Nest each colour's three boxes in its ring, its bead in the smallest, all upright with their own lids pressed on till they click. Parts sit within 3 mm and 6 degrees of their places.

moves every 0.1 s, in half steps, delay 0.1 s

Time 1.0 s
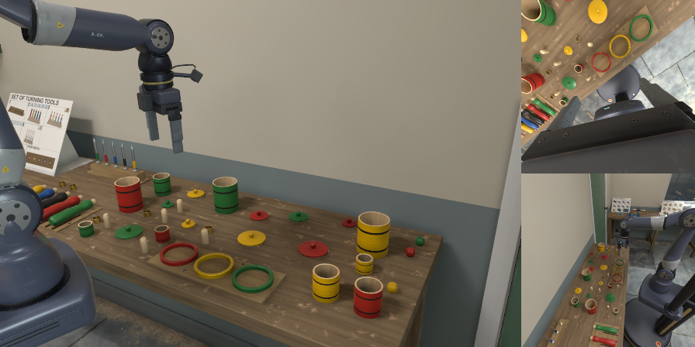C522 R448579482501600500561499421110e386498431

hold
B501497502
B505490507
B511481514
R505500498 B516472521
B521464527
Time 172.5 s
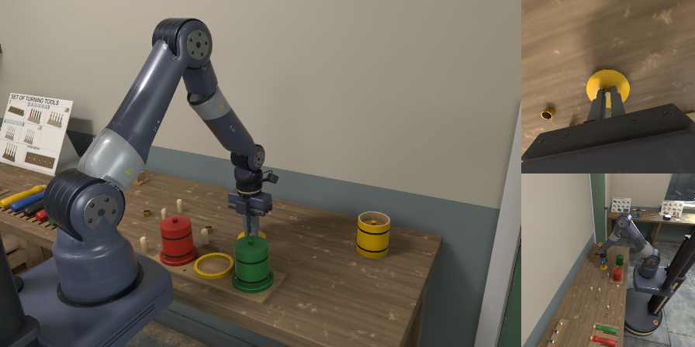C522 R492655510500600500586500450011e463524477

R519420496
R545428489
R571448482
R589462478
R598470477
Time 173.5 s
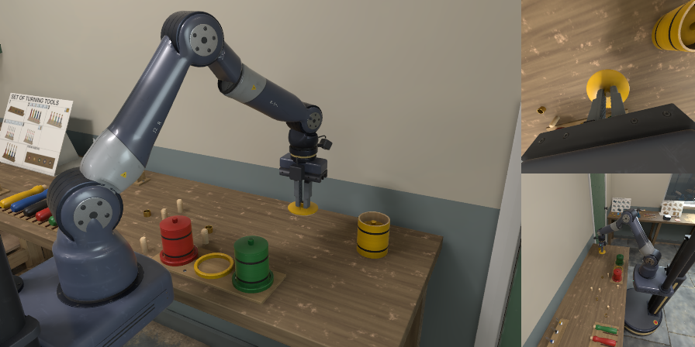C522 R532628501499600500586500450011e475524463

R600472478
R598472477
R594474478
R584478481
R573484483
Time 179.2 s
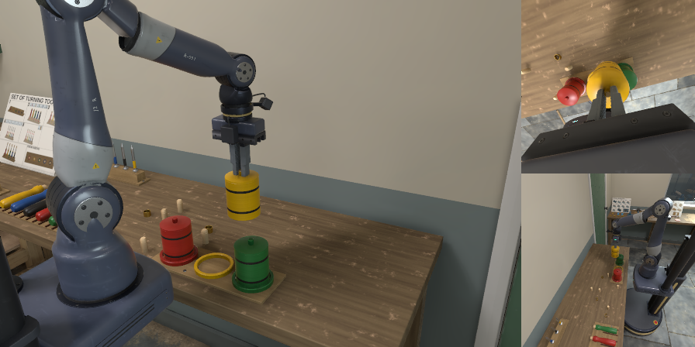C522 R486597479501600500587499450011e429498436

R415520487
R442548491
R466572494
R484580496
R496574500
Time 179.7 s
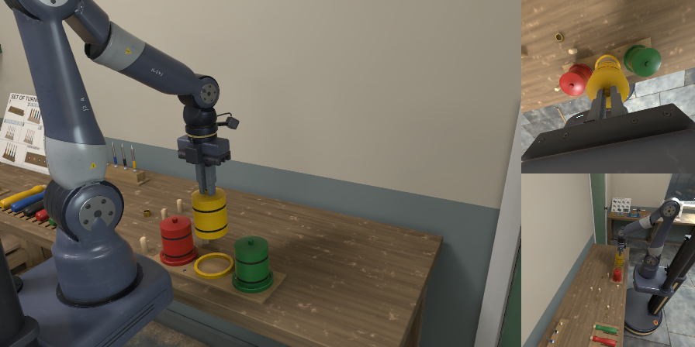C522 R469609476501600500587500450011e421497430

R500562500
R501548498
R501532498
R500520500
R500510500
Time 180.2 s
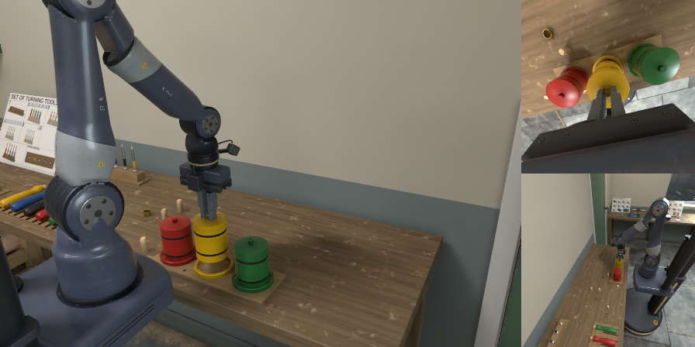C522 R469623476500600500587500450011e431499439

hold
hold
hold
hold
hold
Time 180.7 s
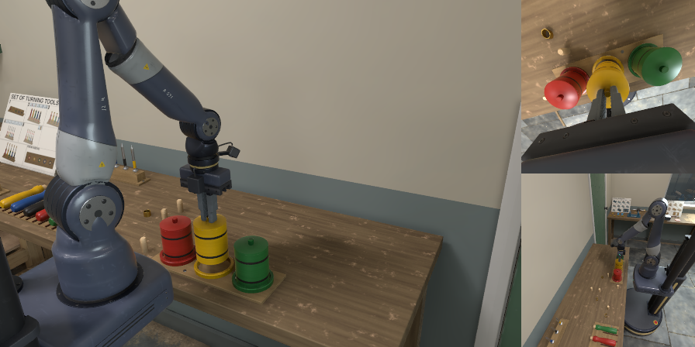C522 R469624476500600500587500450011e432499441

R503500499
hold
R502500501
hold
hold
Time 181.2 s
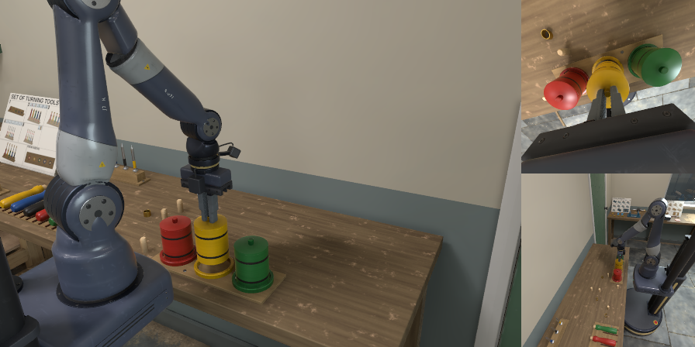C522 R470624476500600500587500450011e433499441

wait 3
R501508498
R503520499499502502500
R502526501
R500526500500500500500
R499520497
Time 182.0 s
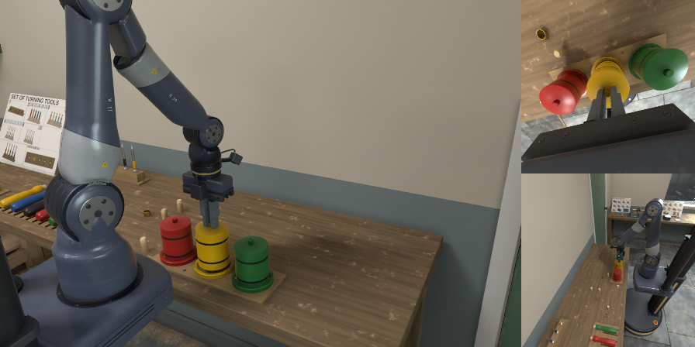C522 R470629476500600500586500449011e436500444

R501512498
R500504500
hold
hold
hold
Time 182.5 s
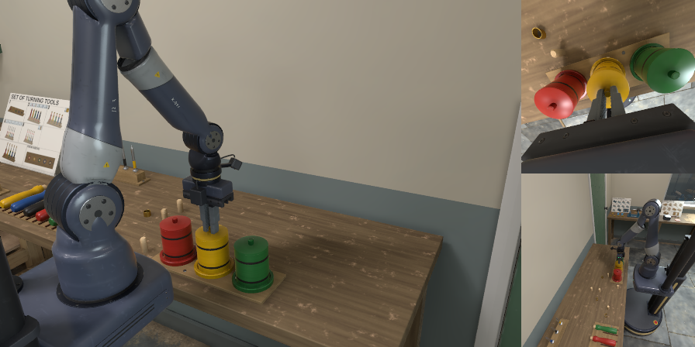C522 R470632476500600500586500450011e439501446

R501500498500500500510
R501500498500500500507
R500500500
hold
hold
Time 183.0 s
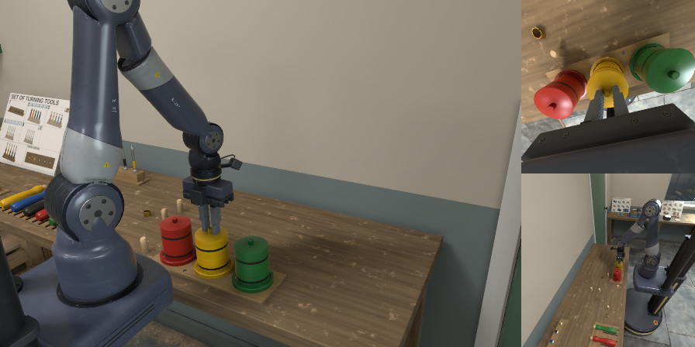C522 R470632476500600500586500450018e439501447

hold
R501480498
R501458498
R500430500
R500410500500500500540
R500410500500500500540
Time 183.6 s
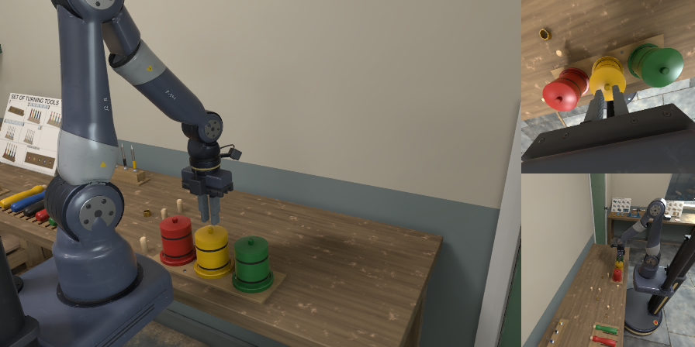C522 R470623476500600500586500450018e432499440

R498424499500500500540
R500446500499500502540
R502466501499500502540
R503484499
R501494498
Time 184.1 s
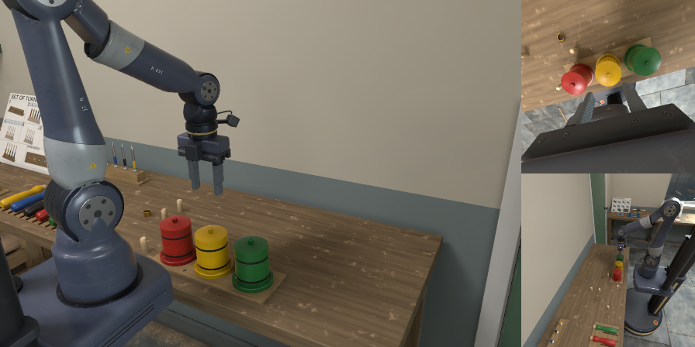C522 R470604476500600500586500450062e420497429

hold
hold
hold
hold
hold
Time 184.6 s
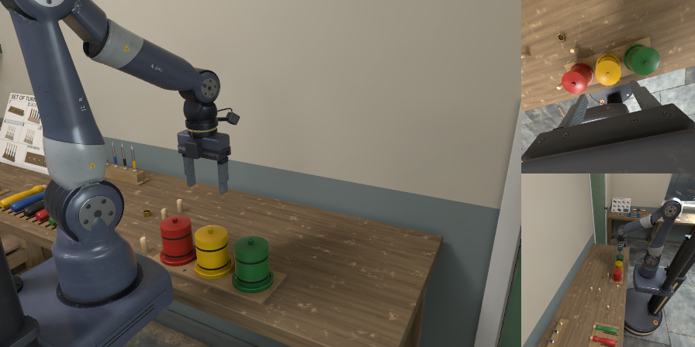C522 R470604476500600500586500450080e420497429

hold
R500500500
hold
hold
hold
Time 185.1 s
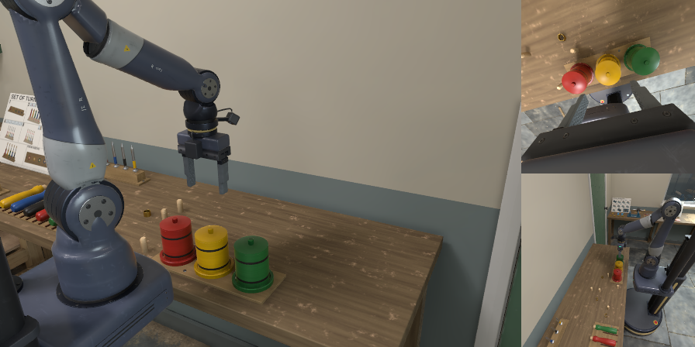C522 R470604476500600500586500450080e420497429

done
